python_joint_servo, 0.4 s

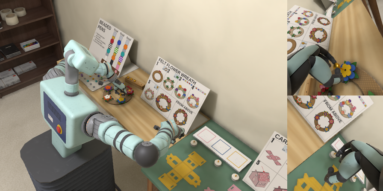R joints 76 118 -83 133 74 -38 58, 423 -386 111, 1 0 -100, 99 10 1, 21, tips 13 16 91, 14 63 91, 5 37 62. L joints 47 61 -37 127 88 -75 27, 439 128 63, 1 -2 -100, -51 86 -2, 6, tips 14 -25 90, 15 -51 91, 6 -37 59. Torso joints 175. Base. Camera -312 -992 1253, 48 57 -66, 77 -64 0
right.servo_j([1.324, 2.055, -1.453, 2.323, 1.300, -0.662, 1.005])
right.gripper.move(0.021)
right.move_thumb(0.013, 0.016, 0.091)
right.move_index(0.014, 0.063, 0.091)
right.move_middle(0.005, 0.037, 0.062)
left.servo_j([0.815, 1.056, -0.649, 2.212, 1.534, -1.308, 0.466])
left.gripper.move(0.006)
left.move_thumb(0.014, -0.025, 0.090)
left.move_index(0.015, -0.051, 0.091)
left.move_middle(0.006, -0.037, 0.059)
torso.move(0.175)
base.move(0.000, 0.000, 0.000)

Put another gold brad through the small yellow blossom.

right.move_index(0.014, 0.063, 0.092)
left.servo_j([0.754, 1.036, -0.639, 2.200, 1.472, -1.246, 0.412])
left.gripper.move(0.004)
left.move_thumb(0.014, -0.026, 0.089)
left.move_index(0.015, -0.049, 0.091)
left.move_middle(0.005, -0.037, 0.060)
